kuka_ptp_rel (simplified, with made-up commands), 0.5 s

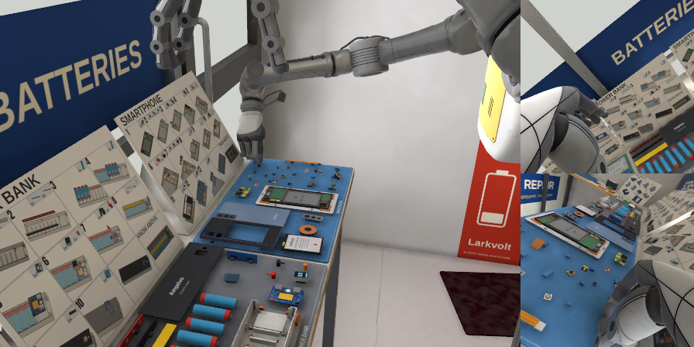R joints 54 43 -52 65 108 -77 -66, 665 -237 875, -17 4 -98, 0 100 4, 0, tips 18 41 123, 20 59 124, 7 47 74, -11 44 66. L joints 16 94 27 117 94 -94 33, 483 506 1346, 0 0 -100, -100 0 0, 104, tips 9 10 133, 25 -112 135, 6 -113 135, -11 -113 131. Torso joints 794. Base. Camera 299 1016 1464, 25 -87 -43, -96 -27 -1

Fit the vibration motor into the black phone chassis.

R: PTP_REL {A1 0.35, A2 0.99, A3 0.44, A4 1.80, A5 0.22, A6 -0.46, A7 1.48}
